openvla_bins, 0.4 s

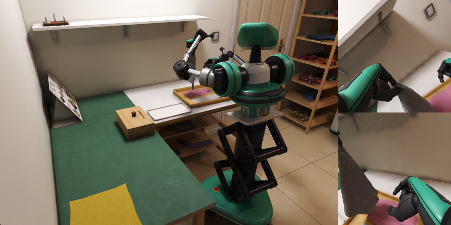R 307 -364 1952, -61 79 2, -55 -44 71, 19, tips 15 23 124, 15 70 125, 7 44 72, -10 41 63, -22 40 58. L 181 -471 1824, -10 73 68, 34 67 -66, 0, tips 14 -38 125, 17 -50 125, 6 -45 63, -11 -43 56, -22 -42 51. Base. Camera 815, 0 -88 -47

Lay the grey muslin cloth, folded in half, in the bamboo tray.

138 124 133 117 120 139 45 128 129 128 128 128 128 128 128 128 128 128 130 128 128 129 128 128 128 128 128 128 0 128 128 128 128 128 128 128 128 128 128 128 128 128 128 128 128 128 128
